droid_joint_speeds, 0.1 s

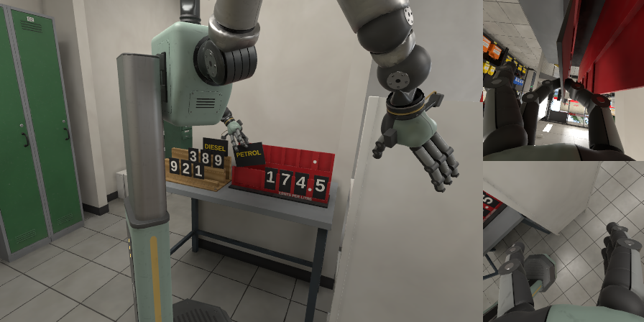R joints 16 142 -68 126 7 16 -158, 354 -562 383, 58 8 -81, 0 -100 -10, 126, tips 0 -75 145, 23 74 147, 0 74 147, -23 74 147. L joints 67 88 -94 120 -29 13 -27, 447 272 240, 32 -64 -70, 85 52 -9, 0, tips 0 8 144, 23 -79 145, 0 -7 146, -23 -87 141. Torso joints 891. Base. Camera -238 -831 529, 49 82 -28, 86 -50 4

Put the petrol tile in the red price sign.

[0.01, 0.01, -0.02, 0.00, 0.01, 0.00, -0.01, 0.00, 0.000, 0.000, 0.000, 0.000, 0.000, 0.000, 0.000, 0.000, 0.000, 0.000, 0.000, 0.000, -0.06, 0.07, -0.03, -0.08, 0.05, 0.11, -0.12, 1.00, 0.000, 0.000, 0.000, 0.000, 0.000, 0.000, 0.000, 0.000, 0.000, 0.000, 0.000, 0.000, 0.000, 0.000, 0.000, 0.00]
